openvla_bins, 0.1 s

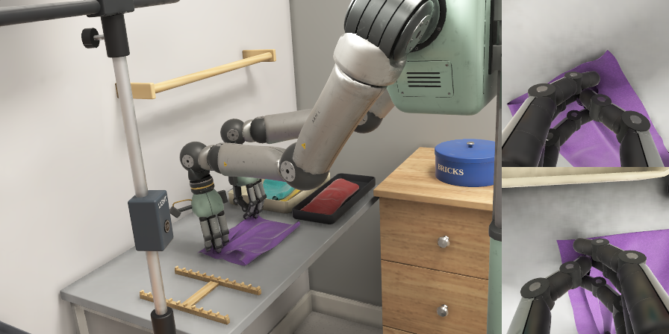R 1 128 1574, 20 95 22, 81 -3 -58, 0, tips 0 -2 143, 23 -3 143, 0 11 150, -23 -5 143. L -89 198 1409, 21 95 23, -31 -16 94, 0, tips 0 3 143, 23 5 143, 0 -12 149, -23 8 143. Base. Camera 1393, -9 -95 -31

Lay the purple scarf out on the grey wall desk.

128 128 128 128 128 128 0 128 128 128 128 128 128 128 128 128 128 128 128 127 128 128 128 128 128 0 128 128 128 128 128 128 128 128 128 128 128 128 128 128 128
